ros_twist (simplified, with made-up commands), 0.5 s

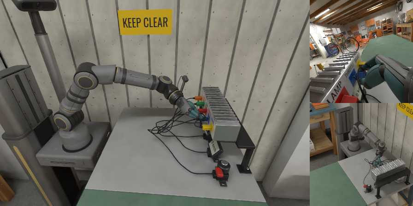R 663 -68 169, 88 -10 -47, -11 -99 1, 0, tips 2 33 101, 14 53 105, 5 38 52. Base. Camera 527 -606 536, -8 86 -50, 100 8 -2

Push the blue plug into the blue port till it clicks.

twist: {linear: {x: 0.013, y: 0.001, z: 0.000}, angular: {x: 0.00, y: 0.01, z: -0.05}}
gripper: {position: 0.000}
thumb: {thumb_x: 0.000, thumb_y: 0.000, thumb_z: 0.000}
index: {index_x: 0.000, index_y: 0.000, index_z: 0.000}
middle: {middle_x: 0.000, middle_y: 0.000, middle_z: 0.000}
cmd_vel: {linear: {x: 0.000, y: 0.000}, angular: {z: 0.000}}
